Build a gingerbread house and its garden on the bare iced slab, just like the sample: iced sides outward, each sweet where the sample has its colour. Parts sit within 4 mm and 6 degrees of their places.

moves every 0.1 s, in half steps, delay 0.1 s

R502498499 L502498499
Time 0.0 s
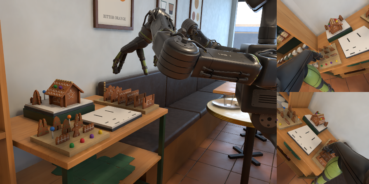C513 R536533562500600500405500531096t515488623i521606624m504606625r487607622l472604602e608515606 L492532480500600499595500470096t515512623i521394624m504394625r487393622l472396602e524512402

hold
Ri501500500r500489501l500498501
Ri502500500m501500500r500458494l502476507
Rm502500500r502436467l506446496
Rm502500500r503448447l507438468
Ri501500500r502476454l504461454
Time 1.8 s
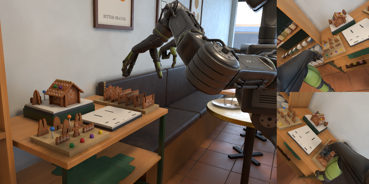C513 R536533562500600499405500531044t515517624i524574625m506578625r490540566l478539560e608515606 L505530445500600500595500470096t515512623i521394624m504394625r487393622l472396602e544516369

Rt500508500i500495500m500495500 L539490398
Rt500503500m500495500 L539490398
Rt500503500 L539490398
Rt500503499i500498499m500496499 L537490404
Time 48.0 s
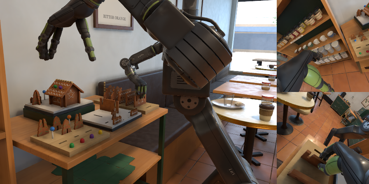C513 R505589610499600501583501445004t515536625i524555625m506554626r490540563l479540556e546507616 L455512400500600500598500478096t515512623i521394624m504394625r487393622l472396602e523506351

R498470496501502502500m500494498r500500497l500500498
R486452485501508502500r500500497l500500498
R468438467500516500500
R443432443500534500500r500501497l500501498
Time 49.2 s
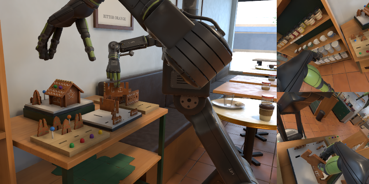C513 R465565571499600501492501400004t515536625i524555625m507554626r490542556l478542551e531499613 L455512400500600499598500478096t515512623i521394624m504394625r487393622l472396602e523507351

R413538413499566503500
R434560434499550503500
R457570459499534503500
R480564483499518503500
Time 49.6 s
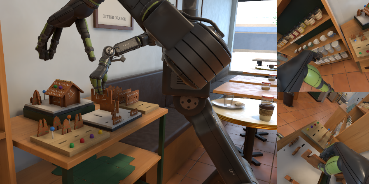C513 R448575555500600501451501413004t515536625i524555625m506554626r490542556l478542551e518499607 L455512400500600500598500478096t515512623i521394624m504394625r487393622l472396602e523507351

R496550497
R504528503
hold
hold
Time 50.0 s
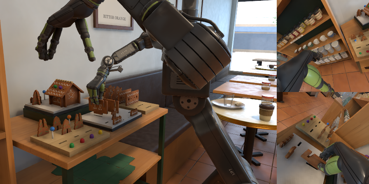C513 R446584553499600500446500416004t515536625i524555625m506554626r490542556l478542551e516502607 L455512400500600500598500478096t515512623i521394624m504394625r487393622l472396602e523507351

R500498500501500502500
hold
hold
hold
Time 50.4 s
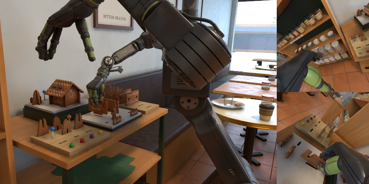C513 R446584553498600501446500416004t515536625i524555625m506554626r490542556l478542551e516502607 L455512400500600500598499478096t515512623i521394624m504394625r487393622l472396602e523507351

hold
R505498502
hold
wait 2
R502500499503498501500
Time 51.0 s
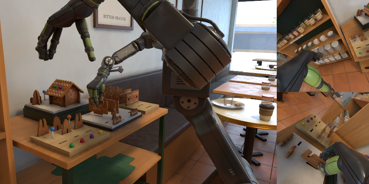C513 R446584553498600501446500416004t515536625i524555625m506554626r490542556l478542551e516502607 L455512400500600500598500478096t515512623i521394624m504394625r487393622l472396602e523507351

R502504499505492502500
R502506499505490502500
R502508499
R502508499
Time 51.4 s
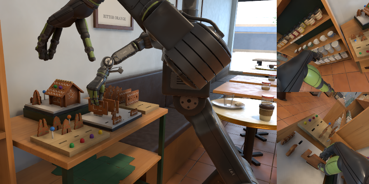C513 R446585553497600504451502413004t515536625i524555625m506554626r490542556l478542551e515502606 L455512400500600500598500478096t515512623i521394624m504394625r487393622l472396602e523507351

R503510501
R503510501
R503508501
R503506501
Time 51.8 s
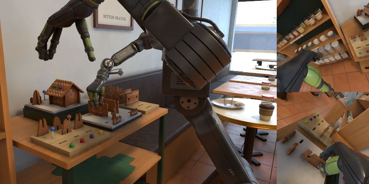C513 R446588553497600504450502413004t515536625i524555625m506554626r490542556l478542551e514503606 L455512400500600500598500478096t515512623i521394624m504394625r487393622l472396602e523507351

Rt499510497r500501500
hold
hold
Rt500505499i499498500m500497499
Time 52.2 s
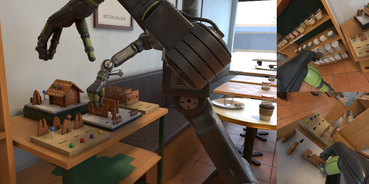C513 R446588553497600504450502413004t515536625i524555625m506554626r490543556l478542551e514504606 L455512400500600500598500478096t515512623i521394624m504394625r487393622l472396602e523507351

Rt501500500i500501500m500499500r500499500
Rt500498500i500502500m500502500
Rt500496500i500504500m500504500
Rt500490499i500510500m500513499r500499502l500499501
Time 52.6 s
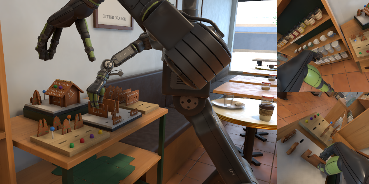C513 R446588553497600504450502413007t515534625i524557625m507556627r490542556l478542551e514504606 L455512400500600500598500478096t515512623i521394624m504394625r487393622l472396602e523507351

Ri500510500m500513499l501498505
Rt500495499m500509499r500499506l500499504
Rt500499500m500503500r500499504l501498504
Rl500499505
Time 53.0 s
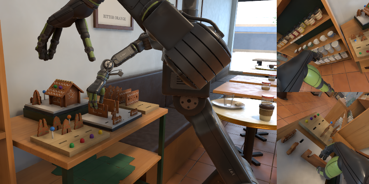C513 R446588553497600504450502413027t515526624i524567625m507568625r490541560l478540555e514504606 L455512400500600500598500478096t515512623i521394624m504394625r487393622l472396602e523507351

Rm500499500r500500502l501499504
R503488501r500500502
R503468501
R501440497497500499500r500500502l500500501
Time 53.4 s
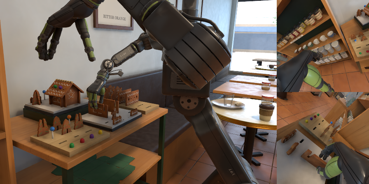C513 R446587553497600504450502413026t515526624i524567625m507567625r490540563l479539559e515502606 L455512400500600500598499478096t515512623i521394624m504394625r487393622l472396602e523507351

R502416490491500500500r500500502
R501402475473500504500
R500396455449500509500r500500502
R490392458435504518500
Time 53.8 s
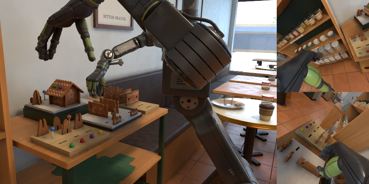C513 R446568548495599489451488414026t515526624i524567625m507567625r490540565l479539560e522501609 L455512400500600500598500478096t515512623i521394624m504394625r487393622l472396602e523507351

R473390482433514526500
R458394514437528531500
R448402548445540534500
R446416576457548530500
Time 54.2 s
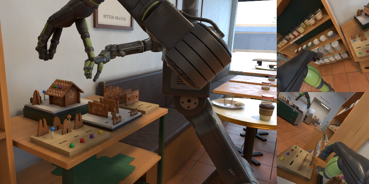C513 R438544545471581449448442438026t515526624i524567625m507567625r491540566l479539560e533512613 L455512400500600500598500478096t515512623i521394624m504394625r487393622l472396602e523507351

R449434596468554525500
R456452611477558516500
R463468620482560509500
R474482624487558502500
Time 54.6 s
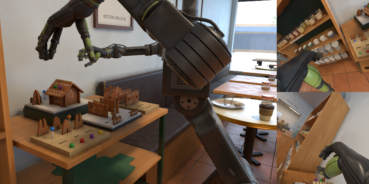C513 R426530567438562452441423476026t515526624i524567625m507567625r491540566l479539560e542516615 L455512400500600500598500478096t515512623i521394624m504394625r487393622l472396602e523507351

R486498627493556495500
R498510628496556487500
R510522624497554481500
R522528618499550476500
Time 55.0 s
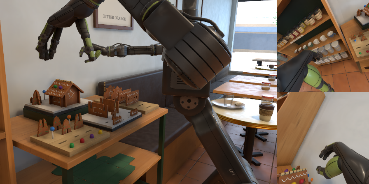C513 R424531597427565478433427507026t515526624i524567625m507567625r491540566l479539560e550513616 L455512400500600500598500478096t515512623i521394624m504394625r487393622l472396602e523507351

R536538609500546469500e530472498
R549548601500542464500e530488503
R562560590497538457500e530492501
R573560580497536453500e529494499
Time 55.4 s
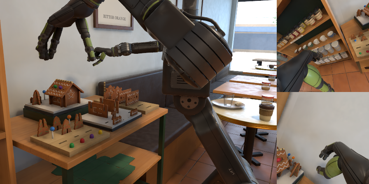C513 R434542621442581500423445532026t515526624i524567625m507567625r491540566l479539560e557508616 L455512400500600500598500478096t515512623i521394624m504394625r487393622l472396602e523506351

R584564563497530448500
R594564547494524447500
R598564532491518446500
R588566519492512453500
